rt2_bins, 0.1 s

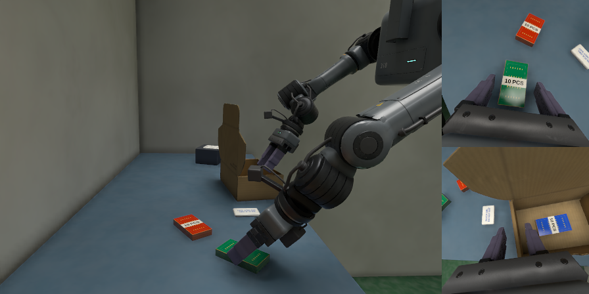R 527 77 113, 57 9 -82, 16 -99 0, 40. L 630 409 33, 47 -42 -77, -66 -75 1, 81. Base. Camera 723 914 325, -6 -98 -18, -100 6 3

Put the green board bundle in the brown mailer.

0 128 128 128 128 128 128 146 130 126 124 128 128 128 117 128 128 128
